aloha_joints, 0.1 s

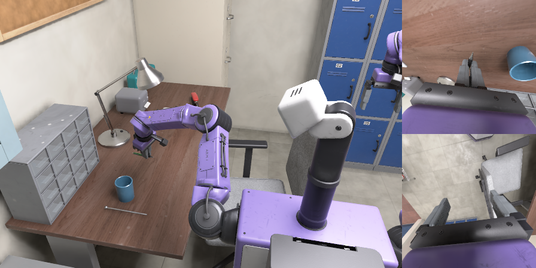R joints 152 20 39 57 93 139 145, 518 -246 1183, 0 0 -100, 0 100 0, 94. L joints 125 1 -60 86 83 -64 9, 509 594 868, 29 13 -95, -90 37 -23, 8. Torso joints 611. Camera -494 156 1670, 82 16 -55, 20 -98 0
[2.175, 0.024, -1.043, 1.504, 1.456, -1.125, 0.163, 0.09, 2.659, 0.353, 0.680, 0.987, 1.620, 2.427, 2.536, 1.00, 0.611]

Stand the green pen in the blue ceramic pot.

[2.290, 0.132, -1.046, 1.477, 1.438, -1.326, 0.342, 0.00, 2.659, 0.353, 0.680, 0.988, 1.621, 2.426, 2.538, 1.00, 0.611]
